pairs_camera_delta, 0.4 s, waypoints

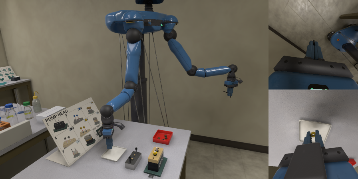R -147 339 1071, 4 96 26, 8 -26 96, 17. L 828 43 1535, 4 96 26, -98 9 -16, 5. Base. Camera 659, -4 -96 -26

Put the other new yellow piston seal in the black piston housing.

R: position x=+21 y=-56 z=-25 rotation rx=-0.1 ry=-6.4 rz=-1.9 grip=-5 | L: position x=+0 y=+0 z=+0 grip=-5 | base forward=+0 left=+0 turn_left=+0.0
